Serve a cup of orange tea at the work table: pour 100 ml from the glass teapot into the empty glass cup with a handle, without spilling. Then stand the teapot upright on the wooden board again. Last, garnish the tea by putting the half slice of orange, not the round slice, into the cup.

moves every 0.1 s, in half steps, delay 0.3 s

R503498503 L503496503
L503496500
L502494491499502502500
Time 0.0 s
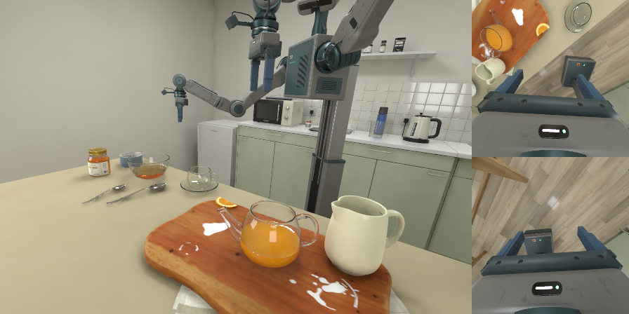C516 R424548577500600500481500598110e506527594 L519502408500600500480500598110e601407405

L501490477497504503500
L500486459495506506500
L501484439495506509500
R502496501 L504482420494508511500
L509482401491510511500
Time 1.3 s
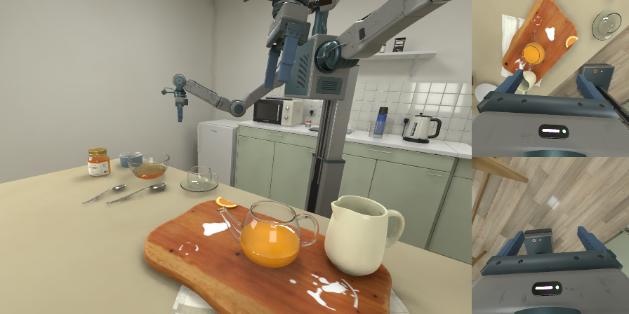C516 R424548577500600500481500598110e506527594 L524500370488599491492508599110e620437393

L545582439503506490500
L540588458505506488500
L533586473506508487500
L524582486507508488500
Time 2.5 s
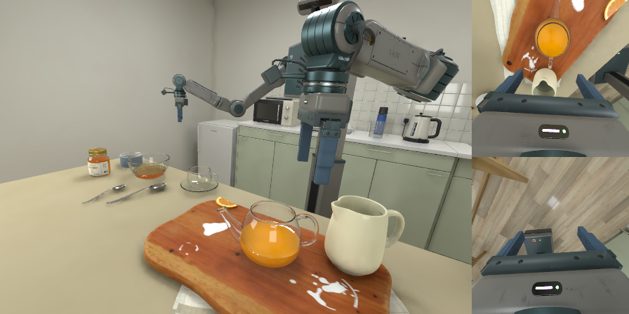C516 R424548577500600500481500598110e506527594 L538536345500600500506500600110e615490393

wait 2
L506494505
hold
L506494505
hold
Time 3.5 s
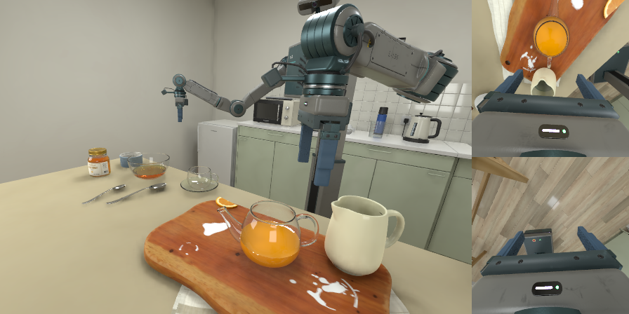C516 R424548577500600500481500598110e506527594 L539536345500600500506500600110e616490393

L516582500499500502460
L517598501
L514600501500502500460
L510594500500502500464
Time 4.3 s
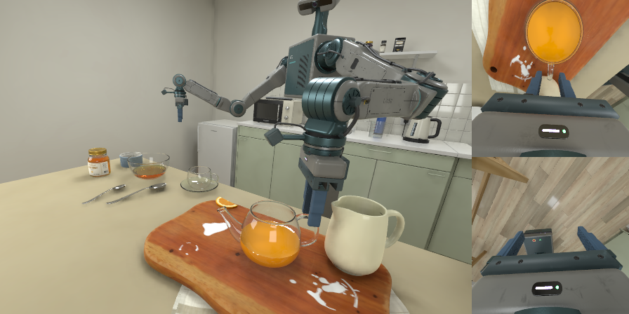C516 R424548577500600500481500598110e506527594 L542562344500600500507500600034e616500397

L500532503
L500518503
hold
L503500503
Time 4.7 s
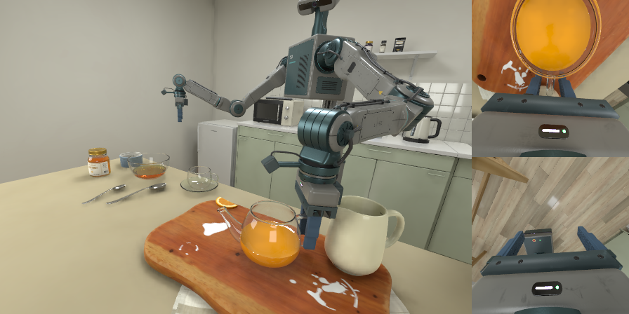C516 R424548577500600500481500598110e506527594 L541573345500600500507500600034e613508400

L503496503499500502466
hold
hold
L503496503
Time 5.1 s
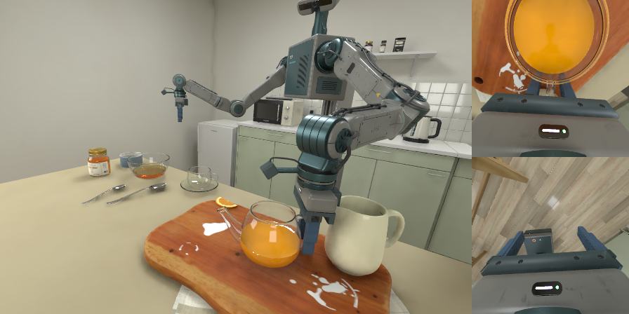C516 R424548577500600500481500598110e506527594 L541575345500600500507500600034e612510401

hold
hold
hold
hold
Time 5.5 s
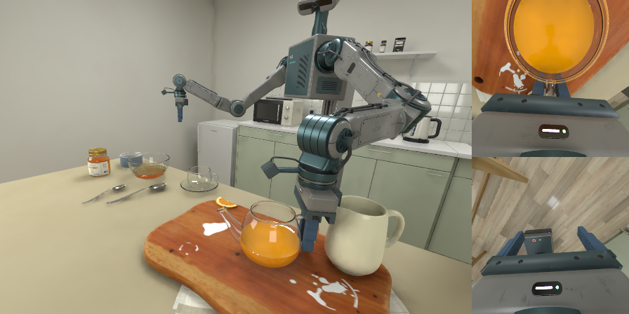C516 R424548577500600500481500598110e506527594 L541575345499600500507500600010e613509401

hold
hold
L500484503
L496468505
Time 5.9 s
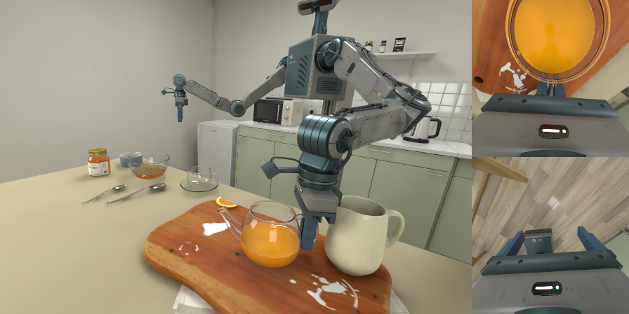C516 R424548577500600500481500598110e506527594 L541575344499600500506500600009e613509401

L491442505500502500500
L484424507499504502500
L472422515499514502500
L458438525497524500500
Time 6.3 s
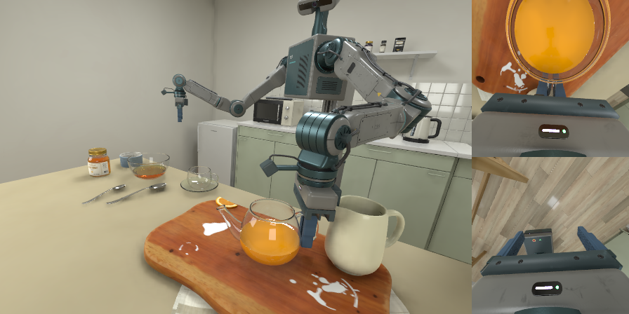C516 R424548577500600500481500598110e506527594 L541573345501600500507500600009e613509401

L448460535496534499500
L440480538497540497500
L437488539497544497500
L438488540496544499500
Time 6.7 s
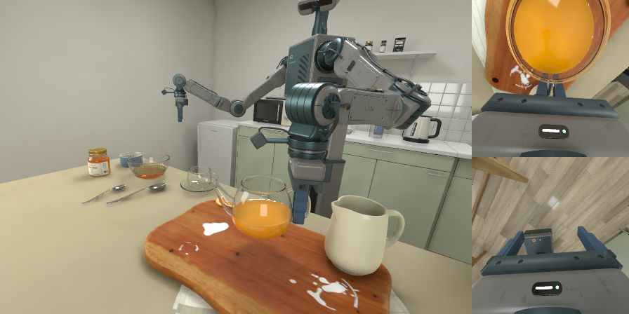C516 R424548577500600500481500598110e506527594 L535561347502600499517501599009e610506399

L440486541494544498500
L440486541494544498500
L440486541497546497500
L437488541497546497500
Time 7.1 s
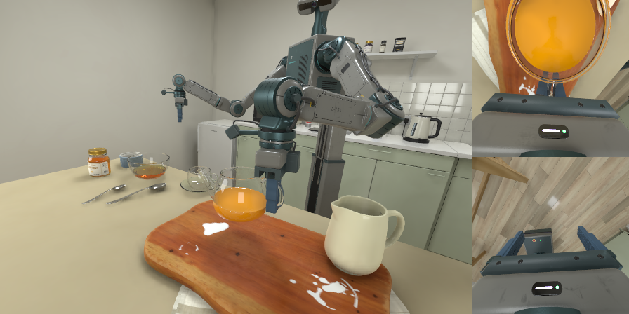C516 R423548577500600500481500598110e506527594 L524560353504600495543502590009e600513403

L437488541497544497500
L437488541496544499500
L438488540497544497500
L440488541497544497500
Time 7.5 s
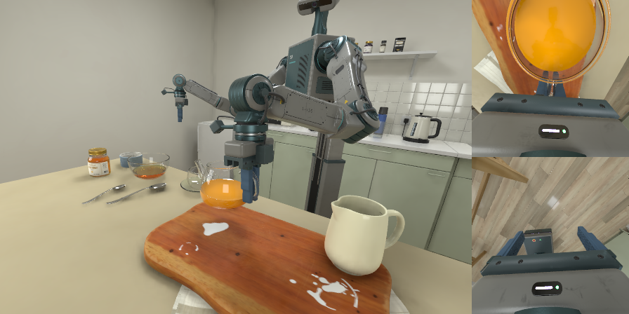C516 R424548577500600500481500598110e506527594 L512559360506599491567503574009e589519409

L438488540497544497500
L437488541497544497500
L437488541497544497500
L439488543497544497500
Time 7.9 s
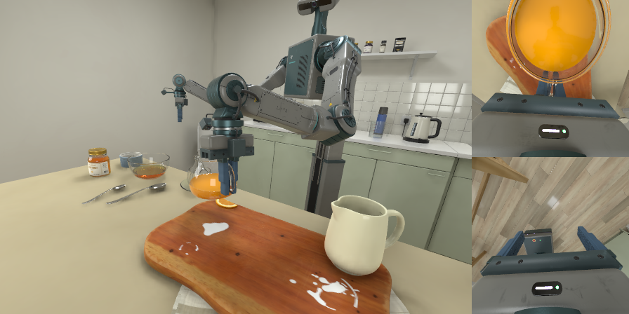C516 R424548577500600500481500598110e506527594 L501558366506599486585502553009e577523415

L448488540494538498500
L460492539490530497500
L475494536484518497500
L486498535480510496500
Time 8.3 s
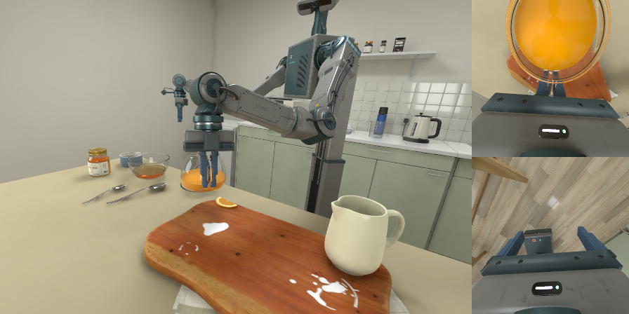C516 R424548577500600500481500598110e506527594 L489558372504598482596501527009e567525422

L496498530483504496500
L499496523487500497500
L501496514
hold
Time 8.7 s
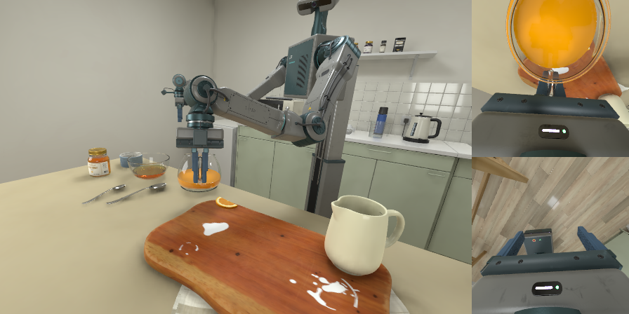C516 R424548577500600500481500598110e506527594 L484558378505595470599500516009e562529428

hold
hold
L502492504503500503500
hold
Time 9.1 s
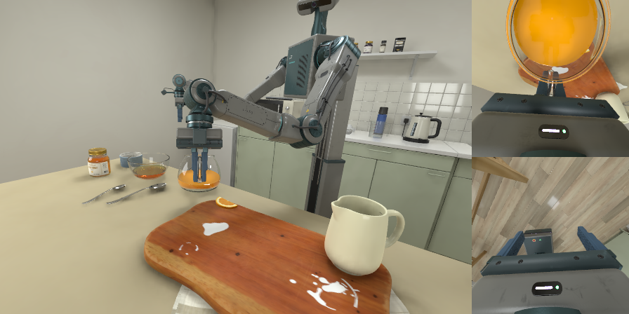C516 R424548577500600500481500598110e506527594 L483559380506594466599500516009e562532432

hold
L502476507490500500500
L504458508477500497500
L503446513468500494500
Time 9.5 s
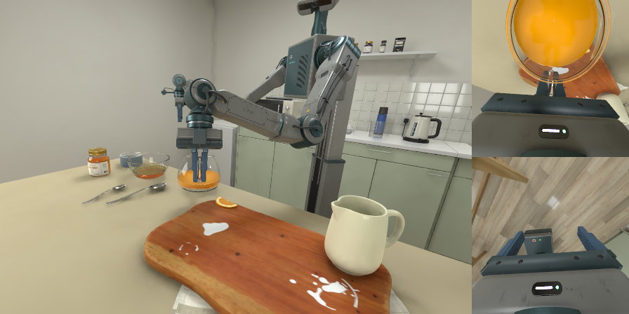C516 R424548577500600500481500598110e506527594 L483559380505594466599500516009e562532432

L501444514467500496500
L500446518467500496500
L500448518468500494500
L500464516480500496500
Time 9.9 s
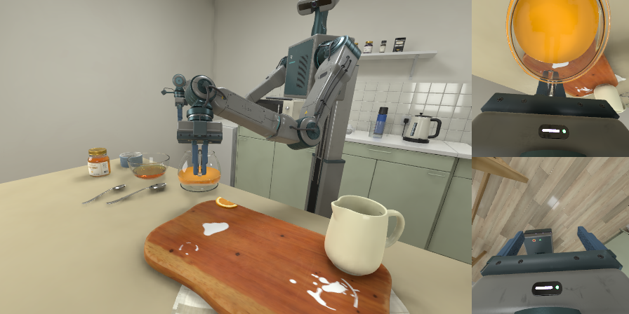C516 R424548577500600500481500598110e506527594 L483553380508588452599500516009e561533435

L502478510490498500500
hold
hold
hold
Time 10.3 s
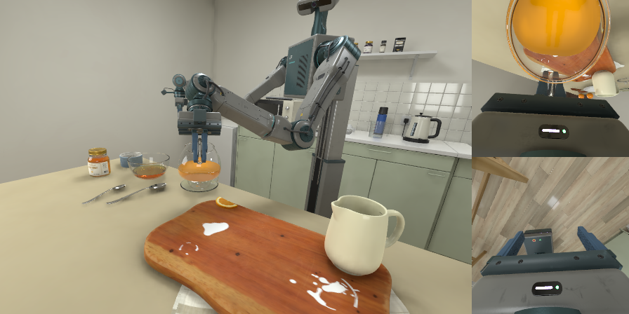C516 R424548577500600500481500598110e506527594 L483546383510578438599500516009e559537441

hold
hold
hold
hold
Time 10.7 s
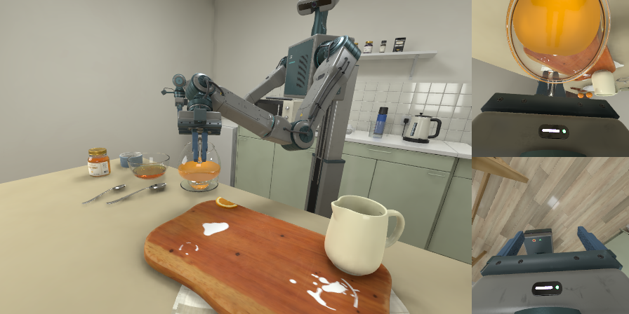C516 R424548577500600500481500598110e506527594 L483546382510577437599500516009e558537442

hold
hold
hold
hold
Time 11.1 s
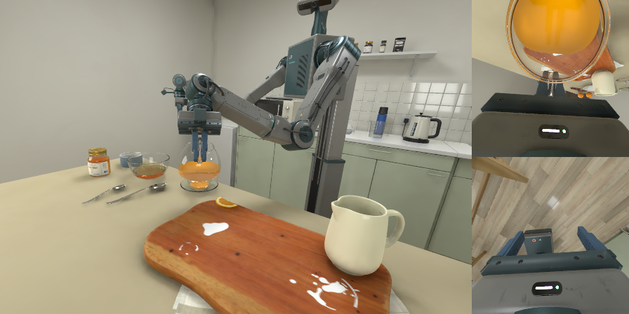C516 R424548577500600500481500598110e506527594 L483546383510577437599500516009e558537441

hold
hold
hold
hold
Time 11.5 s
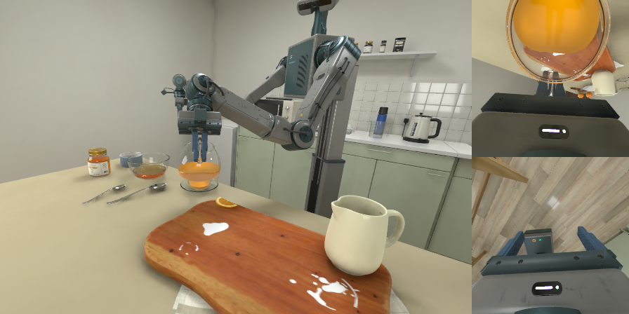C516 R424548577500600500481500598110e506527594 L483546383510577437599500516009e558537441

hold
hold
hold
hold
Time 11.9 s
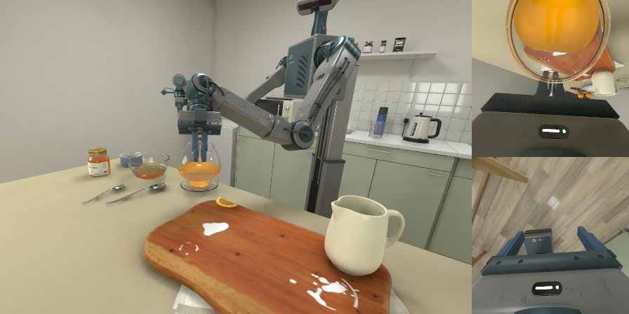C516 R424548577500600500481500598110e506527594 L483546383510577437599500516009e558537441

hold
hold
hold
hold
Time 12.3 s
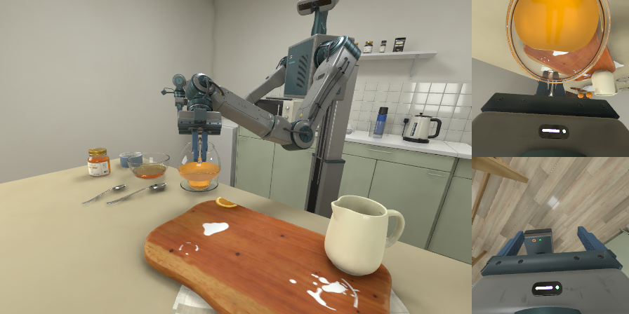C516 R424548577500600500481500598110e506527594 L483546383510577437599500516009e558537441

hold
hold
hold
hold
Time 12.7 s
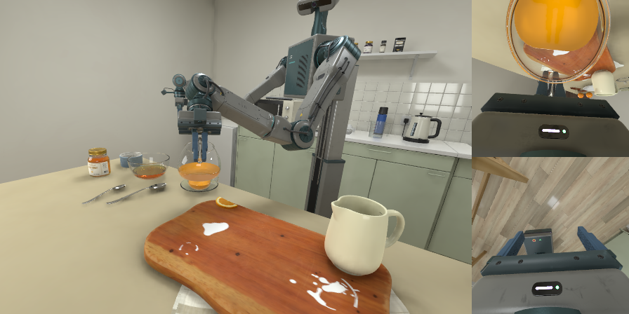C516 R424548577500600500481500598110e506527594 L483546383510577437599500516009e558537441

hold
hold
hold
hold
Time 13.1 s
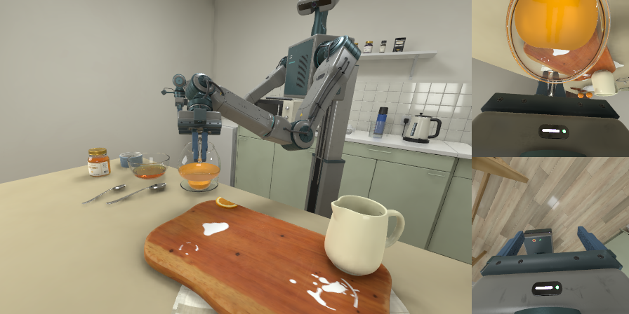C516 R424548577500600500481500598110e506527594 L483546383510577437599500516009e558537441

hold
hold
hold
L503496503503500500500
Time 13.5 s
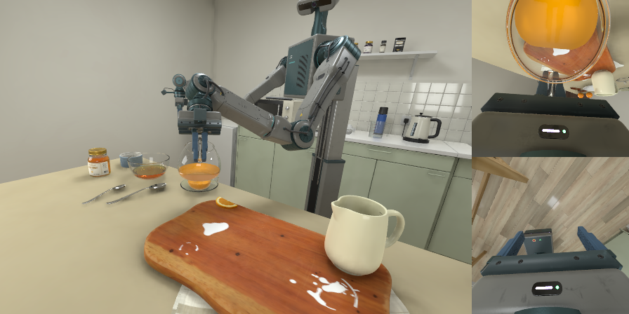C516 R424548577500600500481500598110e506527594 L483546383510577437599500516009e558537441

L503510497514500501500
L504526493526500503500
L503536490535500505500
L505542491536500507500
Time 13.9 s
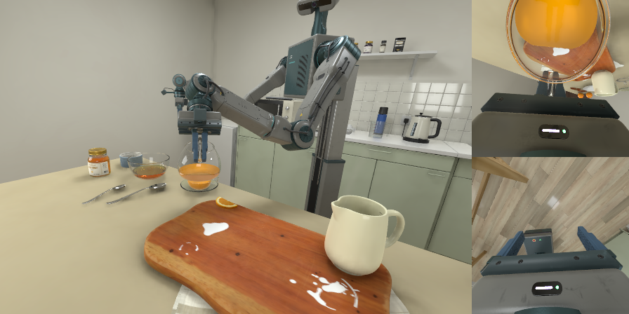C516 R424548577500600500481500598110e506527594 L483546382510578438599500516009e558537441

L505540494536502507500
L504538498535500505500
L503524503525500505500
hold
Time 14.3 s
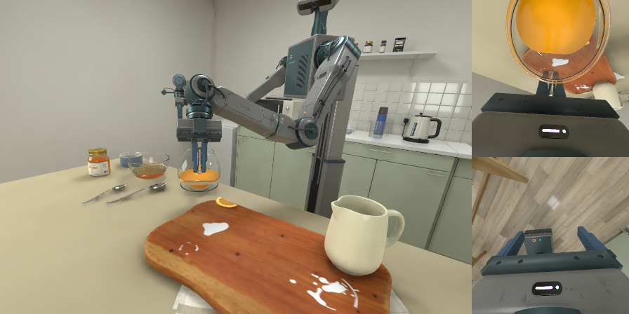C516 R424548577500600500481500598110e506527594 L483554380508589455599500516009e560534436

hold
hold
hold
hold
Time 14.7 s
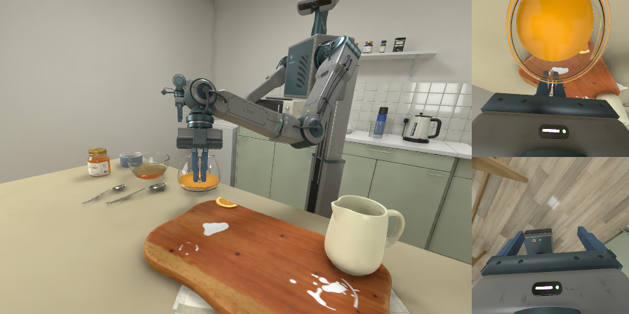C516 R424548577500600500481500598110e506527594 L483559380505594466599500516009e562532432

hold
L504488495507500501500
L506482487512500502500
L510474475516498503500
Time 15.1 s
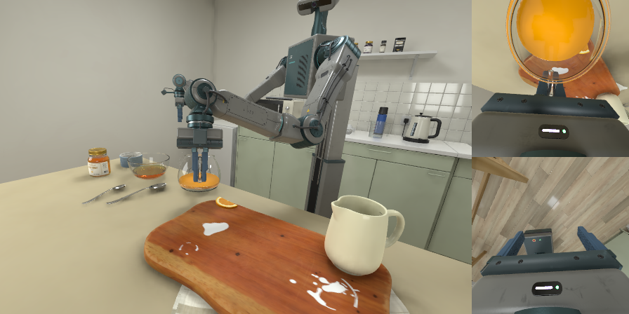C516 R424548577500600500481500598110e506527594 L484559380505594466599500516009e562532432

L520472467517492504500
L535480464516480506500
L549488465512468507500
L561498467511460506500
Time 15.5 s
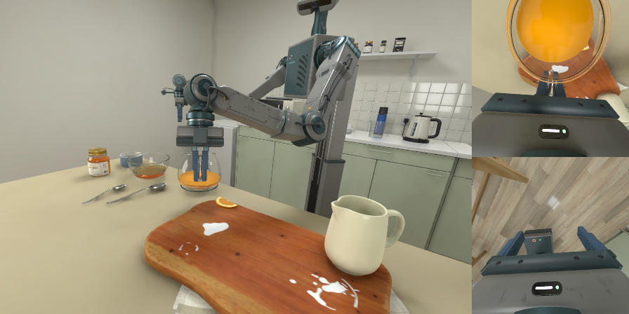C516 R424548577500600500481500598110e506527594 L484557376505596472599500517009e562529429

L564500470508458506500
L564500470508458506500
L564500470508458506500
L565500468508456506500
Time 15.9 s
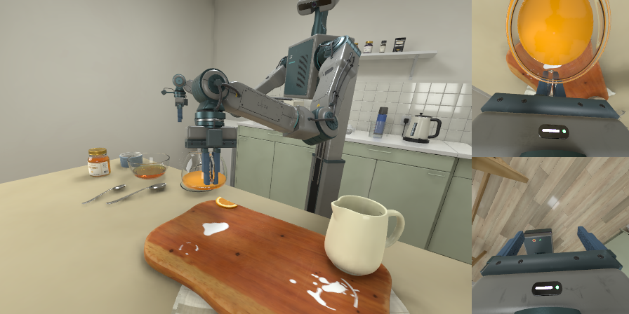C516 R424548577500600500481500598110e506527594 L493556370505598480593502536009e568525421

L565500468508456506500
L564500470508456506500
L564500470508458506500
L562498469506458508500
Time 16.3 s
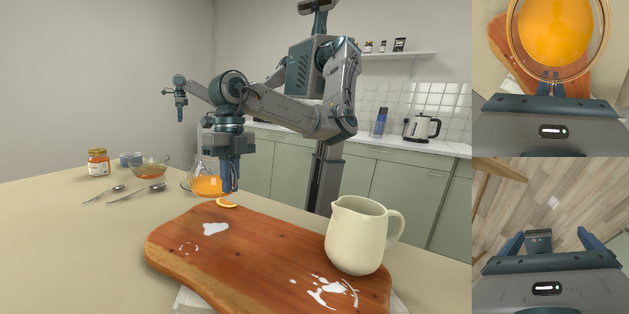C516 R424548577500600500481500598110e506527594 L504557364506599485580504560009e578523414

L562500469506458508500
L562500469506456508500
L564500470508456506500
L562498469508458506500
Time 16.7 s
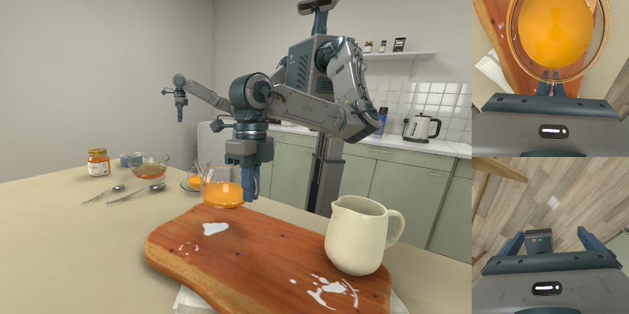C516 R424548577500600500481500598110e506527594 L515559358506599491560504580009e589519408

L562498469508458506500
L562500469506458508500
L561502470505458507500
L556508473505464507500
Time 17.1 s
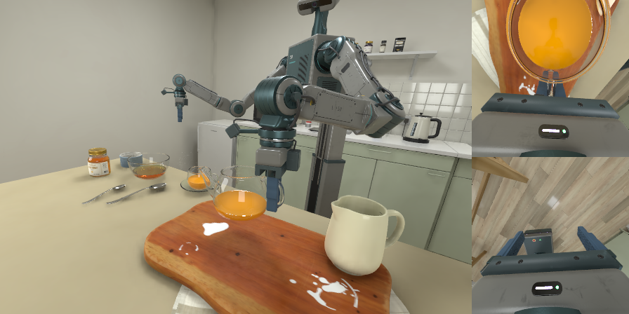C516 R424548577500600500481500598110e506527594 L526560352504600496537502593009e600513403

L545520480503472505500
L533538488502482504500
L521550497
L512548502
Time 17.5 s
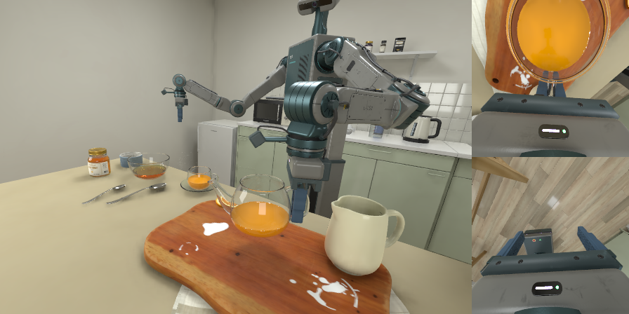C516 R424548577500600500481500598110e506527594 L537562346501600500512500599009e610506399

L507536504500500503500
L505524504
L505514504
L503506503
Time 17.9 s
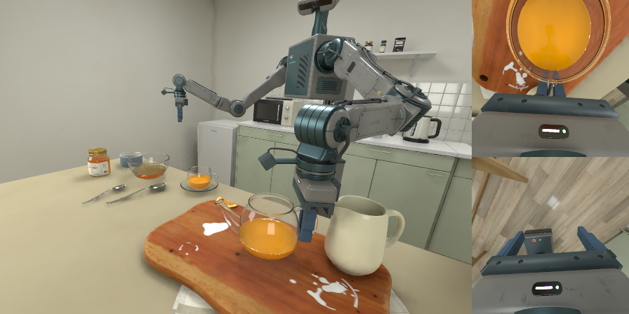C516 R424548577500600500481500598110e506527594 L540572345501600501507499600009e612508400

hold
L502498504
hold
hold
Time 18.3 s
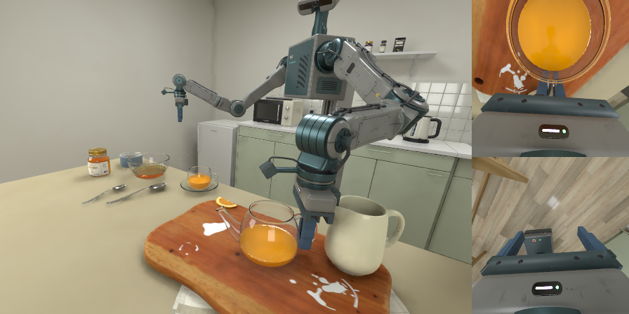C516 R424548577500600500481500598110e506527594 L541575345500600500507500600009e612510401

L503494503
hold
hold
hold
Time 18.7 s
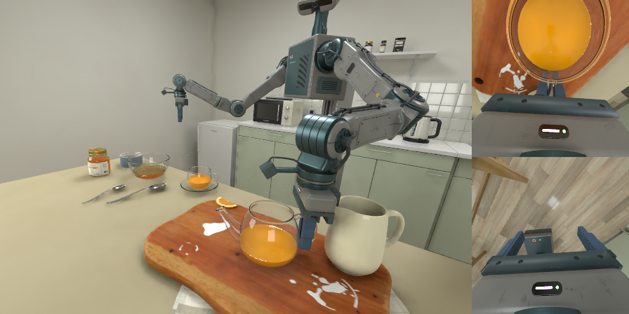C516 R424548577500600500481500598110e506527594 L541575345499600500507500600009e612510401

L502498504499500502525
hold
L503496503500500500500
L502496501
